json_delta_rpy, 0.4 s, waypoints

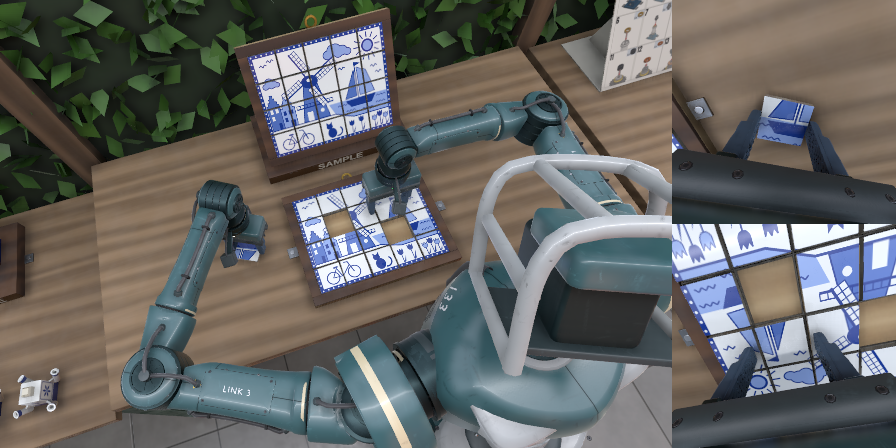R 401 -21 35, 0 0 -100, 16 99 0, 69. L 462 299 21, 0 0 -100, 61 79 0, 54. Base. Camera 37 261 864, 40 -17 -90, -46 -89 -4

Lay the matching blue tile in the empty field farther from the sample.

{"right": {"position": {"x": 4.2, "y": -32.5, "z": 22.5}, "rotation": {"roll": 0.0, "pitch": 0.0, "yaw": 2.8}}, "left": {"position": {"x": -9.2, "y": -21.8, "z": 34.3}, "rotation": {"roll": -0.1, "pitch": -0.1, "yaw": -10.9}, "grip": 0.42}, "base": {"forward": 0.0, "left": -0.1, "turn_left": 0.0}}
